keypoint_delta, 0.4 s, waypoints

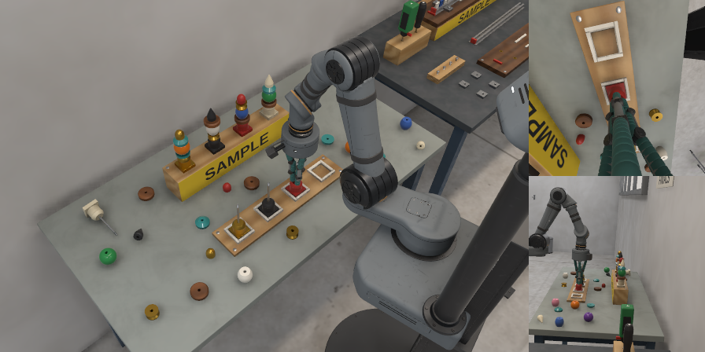R 92 1109 936, -1 100 0, 96 1 -29, 7. Base. Camera 2027, 0 76 65, 100 0 0

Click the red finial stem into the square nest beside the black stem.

R499500501489500503515500493 B500500500
